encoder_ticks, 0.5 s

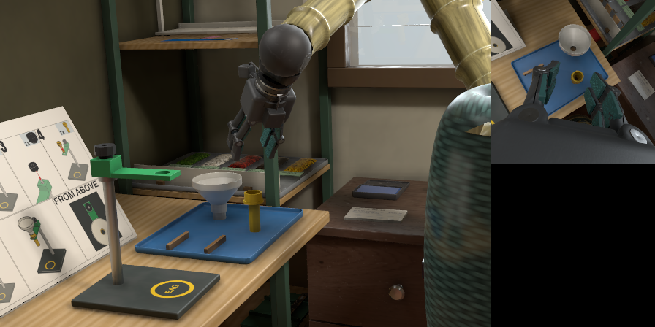R joints 149 31 61 132 -80 -86 -50, 553 -109 191, 48 -37 -79, -67 -74 -7, 56. Torso joints 443. Camera -51 1120 487, 44 -87 -24, -90 -44 -5
3742,2401,2744,3548,1142,1068,1482,56,443

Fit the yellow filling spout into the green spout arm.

3708,2460,2713,3614,1038,1107,1368,56,444
